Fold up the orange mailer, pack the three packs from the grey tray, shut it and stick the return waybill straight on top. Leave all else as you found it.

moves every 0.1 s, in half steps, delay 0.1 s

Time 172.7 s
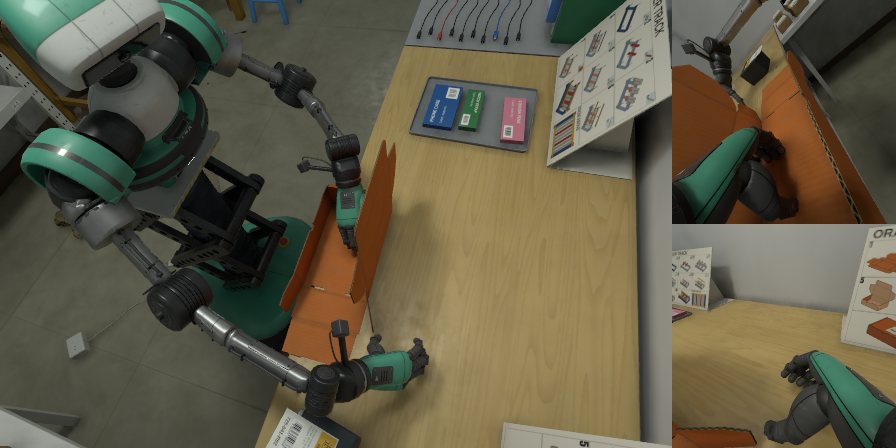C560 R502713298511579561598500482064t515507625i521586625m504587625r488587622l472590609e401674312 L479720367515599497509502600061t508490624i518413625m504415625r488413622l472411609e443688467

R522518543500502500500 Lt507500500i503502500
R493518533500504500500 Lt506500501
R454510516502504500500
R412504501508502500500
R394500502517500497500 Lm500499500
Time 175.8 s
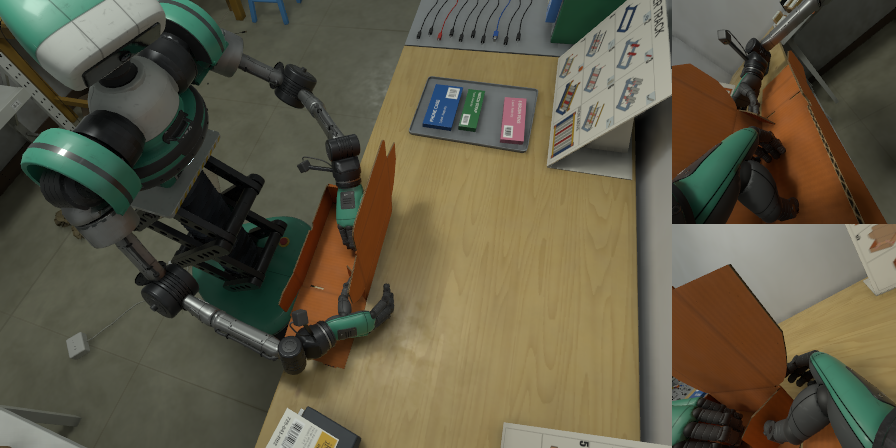C560 R486713328526530592596500473062t515507624i521584625m504584625r488585622l472587609e376702326 L479721367515599497509502600063t509491624i519413625m504414625r488413622l472411609e443688467

R503504505i500495500m500495500r500495500l500495500
R503502505504502499500i500495500m500495500r500495500l500495500
R503502505i500495500m500495500r500495500l500496500
R503502505504502501500i500495500m500495500r500495500l500496500
R503502505504500501500i500495500m500495500r500495500l500496500
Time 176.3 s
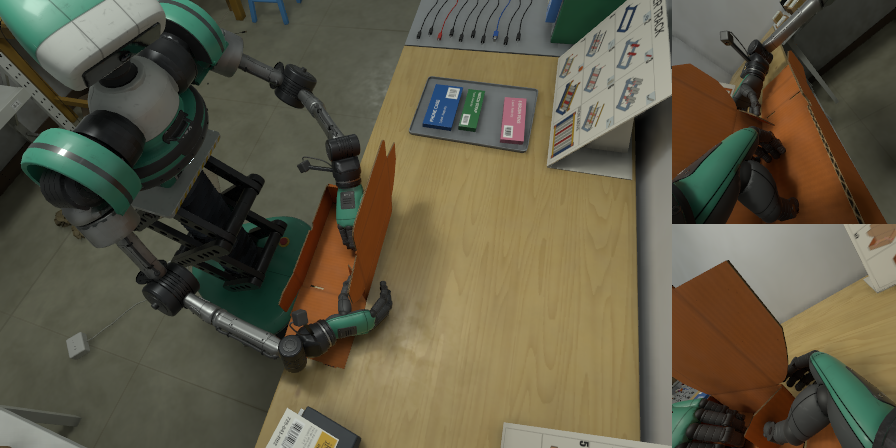C560 R487712329527527593596500472056t515506625i521577625m504577625r488578622l472581609e375702327 L479721367515599497509502600063t509491624i519413625m504414625r488413622l472411609e443688467

R503504505504500499500i500495500m500495500r500495500l500496500
R503504505i500495500m500495500r500495500l500496500
R503504505502500498500i500495500m500495500r500495500l500495500
R505502505504500501500i500495500m500495500r500495500l500495500
R505502505504502501500i500495500m500495500r500495500l500495500
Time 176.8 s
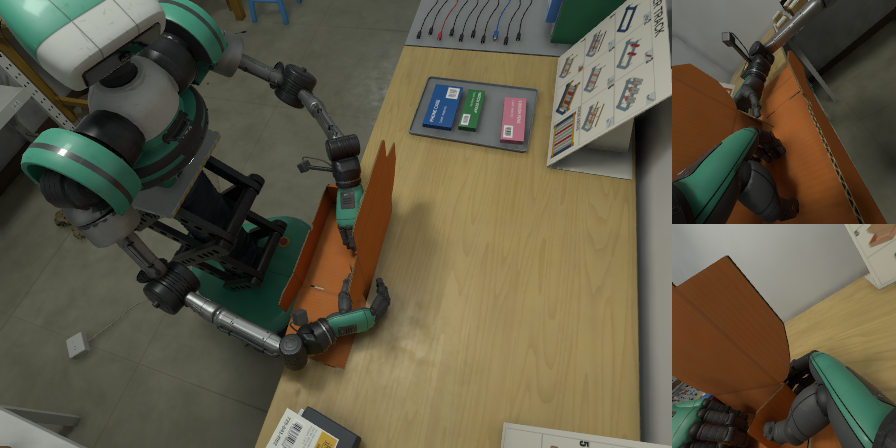C560 R487713330527524593596500473047t515506625i521568625m504568625r488569622l472572609e376703328 L479721367515599497509502600063t509491624i519413625m504414625r488413622l472411609e443688467

R503502505504502499500i500495500m500495500r500495500l500495500
R501504504i500495500m500495500r500495500l500495500
R504504503i500495500m500495500r500495500l500495500
Ri500495500m500495500r500495500l500495500
Ri500495500m500495500r500495500l500495500
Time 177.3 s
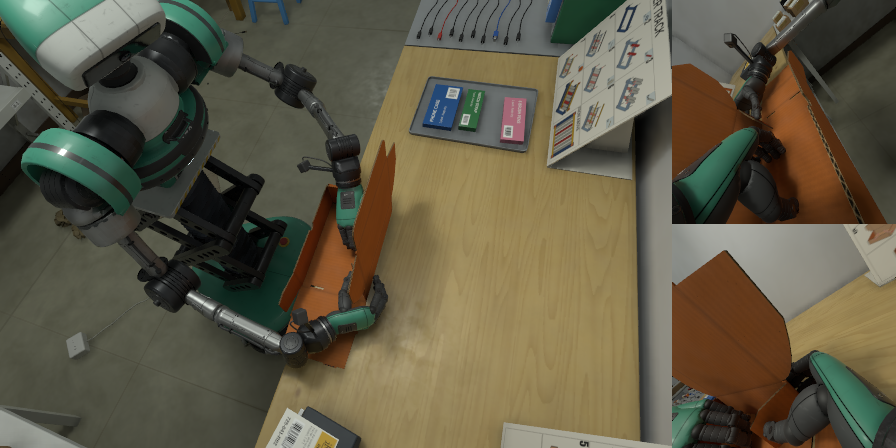C560 R487713331528522594596500472039t515506625i521560626m504560625r488561622l472564609e375703330 L479721367515599497509502600063t509491624i519413625m504414625r488413622l472411609e443688467

Ri500494500m500495500r500495500l500495500
Ri500494500m500495500r500495500l500494500
Ri500494500m500495500r500495500l500494500
Rt500506500i500497500m500499500r500494500l500494500
R502502500t500514499i500495497m500499498r500494500l500494500
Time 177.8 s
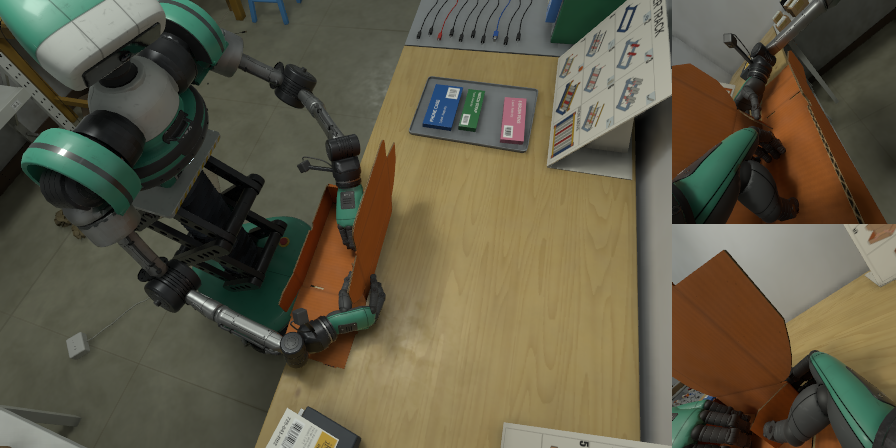C560 R487713331528522594596500472032t515506625i521553626m504554626r488553622l472555609e375703330 L479721367515599497509502600063t509491624i519413625m504414625r488413622l472411609e443688467

Rt500515499
Rt501516499i499490497m500494499r500496498l501495500
Ri499489497m500494500r501495497
Rt501511498i499487495m500493499r501494497l500498500
Rt500511498i499488496m500493499l500499499
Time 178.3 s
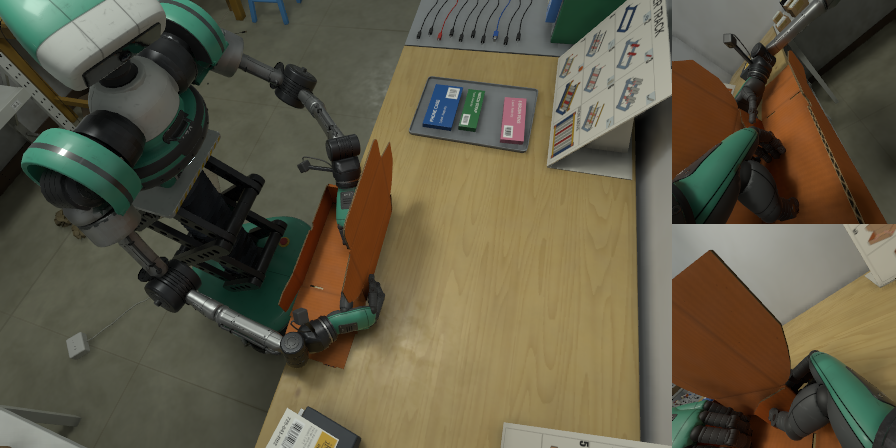C560 R487713331528522593596499472008t516525624i521547624m504548624r488548621l472549610e375703330 L479721367515599497510502600063t509491624i519413625m504414625r488413622l472411609e443688467

Rt500510498m500494499l500499499
Rt500510498i498491496m501495498
R496502499t500508498i498493497m501496498
R481500494495502503500t500502499i500498499m500499499r500499500
R463500489489502506500t500499500i501500500m500501500r500501500l500501500
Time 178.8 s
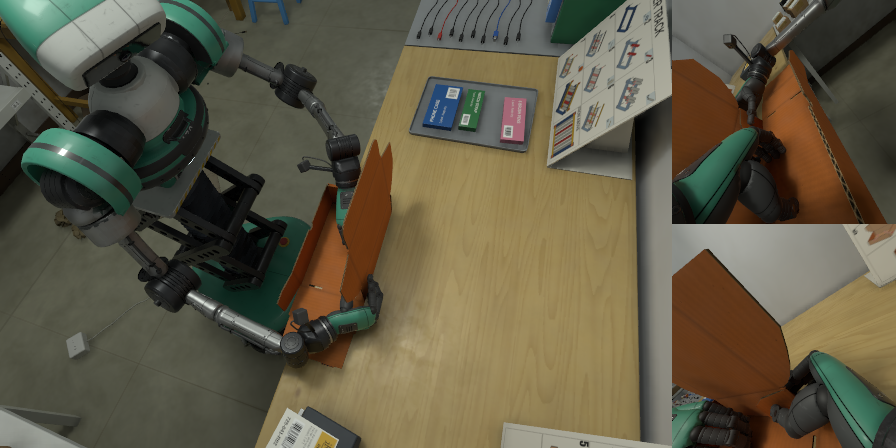C560 R487713331528522593596499471004t516527623i521547624m504547625r488547621l472548609e375703330 L479721367515599497510502599063t509491624i520413625m504414625r488413622l472411609e443688467

R461500482482500507500t500498500i501501499m500501499l500502500
R470500474478494508500t500497500i500500499m500501499r500501499l500503500
R480502466474490507500t500497500i500500499m500500499r500501499l500503500
R486502458472488509500t500495500i500504499m500504499r500503498l500507500
R491504451467490510500t500490501i499516499m500513499r501519499l500514500
